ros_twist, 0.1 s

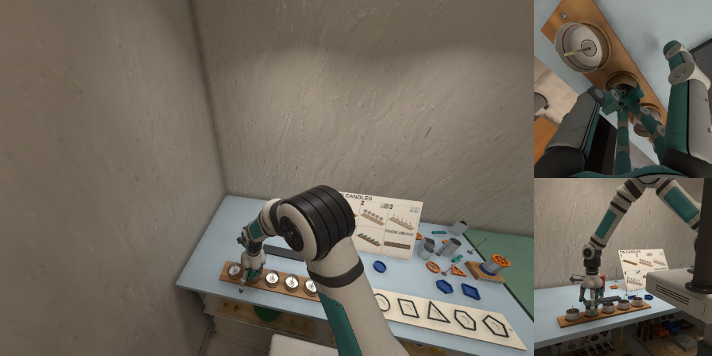R 406 340 902, -5 2 -100, -1 -100 -2, 13, tips 0 -16 147, 89 -29 145, 8 11 146, -8 11 147, -90 -29 145. Base. Camera 28 206 1709, 79 15 -59, 19 -98 0

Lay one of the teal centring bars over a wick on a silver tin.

twist: {linear: {x: 0.000, y: 0.000, z: 0.000}, angular: {x: 0.00, y: 0.00, z: 0.00}}
gripper: {position: 0.014}
thumb: {thumb_x: 0.000, thumb_y: 0.000, thumb_z: 0.000}
index: {index_x: 0.000, index_y: 0.000, index_z: 0.000}
middle: {middle_x: 0.010, middle_y: 0.001, middle_z: 0.001}
ring: {ring_x: -0.011, ring_y: 0.001, ring_z: 0.000}
little: {little_x: 0.000, little_y: 0.000, little_z: 0.000}
cmd_vel: {linear: {x: 0.000, y: 0.000}, angular: {z: 0.00}}
